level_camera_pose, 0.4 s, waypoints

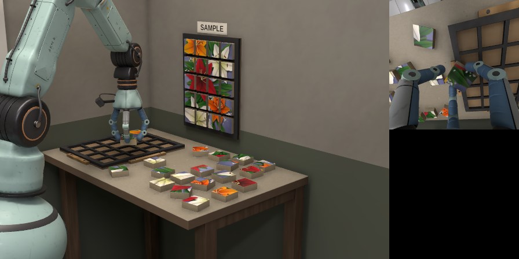R -207 460 1643, 0 100 -9, 0 9 100, 48, tips 0 -28 145, 31 15 146, -31 14 146. Base. Camera 542, 0 26 97, 100 1 0
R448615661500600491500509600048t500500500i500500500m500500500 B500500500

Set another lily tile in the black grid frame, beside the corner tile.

R443615693509600499459505591034i492498498m508499498
